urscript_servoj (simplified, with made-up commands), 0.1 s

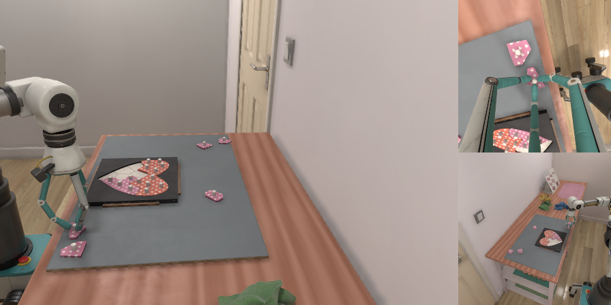R joints 88 94 -72 133 94 -93 -94, 420 -447 29, 0 0 -100, -68 73 0, 14, tips 0 -14 198, 11 6 198, -11 6 198. Torso joints 207. Base. Camera 660 -1166 535, 14 90 -42, 99 -13 4
servoj([1.5329, 1.6449, -1.2555, 2.3248, 1.6351, -1.6290, -1.6371])
rq_move(235)
set_thumb([0.000, -0.014, 0.198])
set_index([0.011, 0.006, 0.198])
set_middle([-0.011, 0.006, 0.198])
set_torso([0.207])
set_base([0.000, 0.000, 0.0000])

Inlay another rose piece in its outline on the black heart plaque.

servoj([1.5279, 1.6469, -1.2595, 2.3289, 1.6291, -1.6206, -1.6351])
set_thumb([0.000, -0.014, 0.200])
set_index([0.011, 0.006, 0.200])
set_middle([-0.010, 0.006, 0.200])
set_base([0.000, 0.000, -0.0001])
